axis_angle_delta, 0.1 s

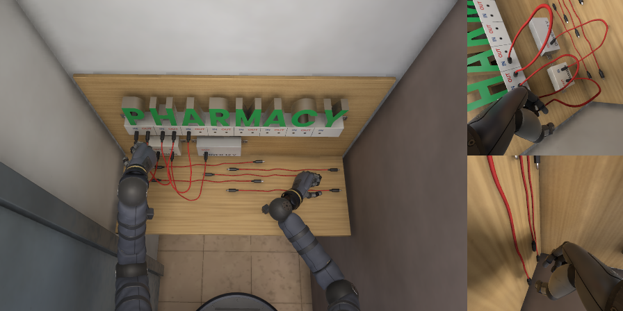R 594 -270 48, 5 -82 -57, 100 2 6, 17, tips 14 24 125, 15 69 125, 6 44 74, -10 40 66, -21 39 59. L 604 329 275, 46 69 -56, -69 68 26, 10, tips 15 -28 124, 15 -64 125, 7 -44 74, -10 -40 66, -21 -40 59. Base. Camera 190 21 1287, 39 1 -92, 2 -100 0

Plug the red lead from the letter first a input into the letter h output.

right position: 0.1 0.1 -1.7; thumb: 0.0 0.0 0.0; index: 0.0 0.0 0.0; middle: 0.0 -0.1 0.0; ring: 0.0 0.0 -0.1; little: 0.0 0.0 0.1
left position: 0.0 0.0 -1.9; rotation: 0.14 0.97 -0.20 0.4; gripper: 1.1; thumb: 0.0 0.0 0.0; index: 0.0 -0.1 0.0; middle: 0.0 0.0 0.0; ring: 0.0 0.0 0.0; little: 0.0 0.0 -0.1
base: 0.0 0.0 0.0
